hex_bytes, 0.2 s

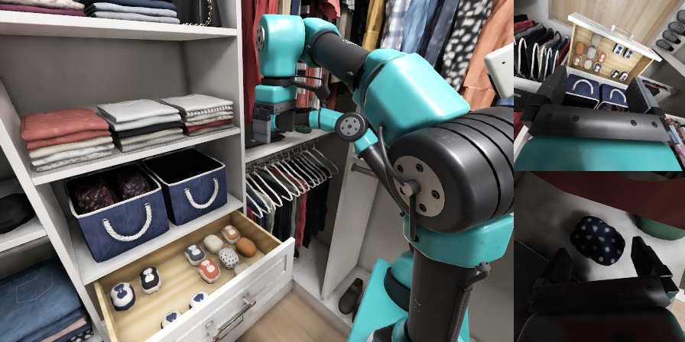R 116 338 1247, 30 60 74, 95 -12 -29, 94. L 42 162 533, 0 100 0, -60 0 -80, 94. Camera 1572, 0 45 89, 100 0 0

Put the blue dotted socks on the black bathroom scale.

8197ED8A081C7C57C7000800800800800800800000
